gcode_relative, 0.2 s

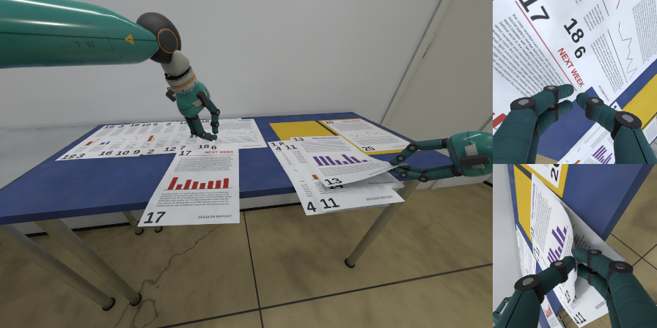R 537 -388 802, 61 46 -65, -51 -40 -76, 0, tips 0 -7 147, 12 6 148, -12 7 148. L 642 99 843, 36 -23 -91, 77 -47 42, 3, tips 0 10 145, 12 -10 147, -12 -10 147. Base. Head 0 35. Camera 196 0 1042, 82 0 -57, 0 -100 0

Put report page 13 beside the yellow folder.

T1 G91 G1 X-3.0 Y-2.7 Z-8.2 A-0.5 B0.7 C0.0 S0.0
T2 G91 G1 X0.0 Y0.0 Z0.0 A0.0 B0.0 C0.0 S2.7
